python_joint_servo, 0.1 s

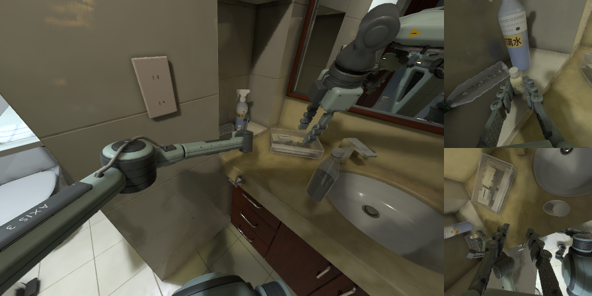R joints -12 108 29 126 -84 83 149, 460 -357 901, 32 -12 -94, -91 25 -34, 40. L joints 77 -17 -102 50 -164 51 89, 755 -263 738, 88 -24 -41, -26 -96 0, 23. Torso joints 241. Camera 153 -21 1117, 78 -20 -59, -25 -97 0
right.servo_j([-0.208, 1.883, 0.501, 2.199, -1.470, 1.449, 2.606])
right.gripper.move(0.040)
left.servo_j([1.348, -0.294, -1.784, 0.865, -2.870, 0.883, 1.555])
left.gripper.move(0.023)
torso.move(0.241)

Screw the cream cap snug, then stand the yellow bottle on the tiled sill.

right.servo_j([-0.209, 1.884, 0.501, 2.198, -1.470, 1.449, 2.605])
left.servo_j([1.338, -0.299, -1.789, 0.851, -2.880, 0.875, 1.561])
left.gripper.move(0.015)
